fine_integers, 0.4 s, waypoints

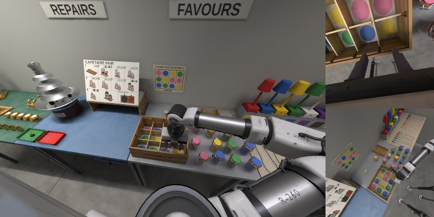R 526 61 906, -1 0 -100, 17 -99 0, 56. Base. Camera 249 26 1413, 70 23 -67, 31 -95 0
52573,6115,90631,-31291,-2687,217,5579,0,0,0

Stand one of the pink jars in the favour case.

54970,-5789,89927,-31285,-2689,54,6329,2,-1,0
